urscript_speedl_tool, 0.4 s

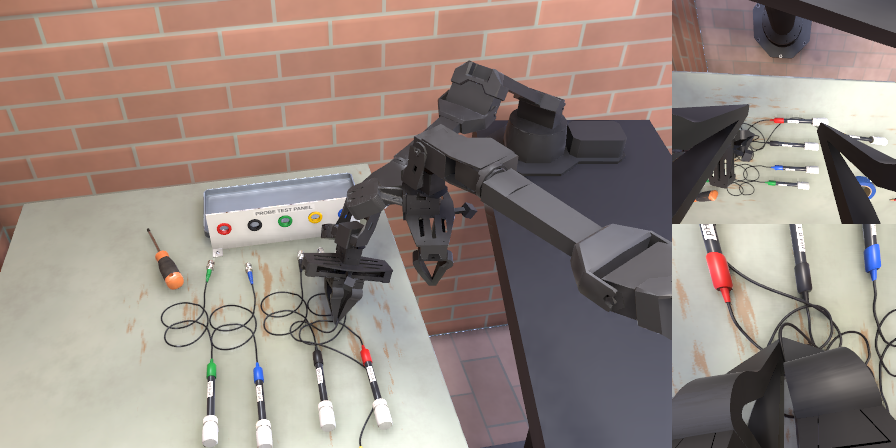R -27 836 766, -25 90 -35, -92 -33 -20, 0. L 115 655 700, 3 100 1, -5 1 -100, 66. Camera 868, -2 64 77, 100 3 0

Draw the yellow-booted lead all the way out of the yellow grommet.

speedl(in_tool([0.079, -0.006, 0.045, -0.14, 0.15, -0.06]), a=5) # right
rq_move(255) # right
speedl(in_tool([0.000, 0.000, 0.000, 0.00, 0.00, 0.00]), a=5) # left
rq_move(0) # left
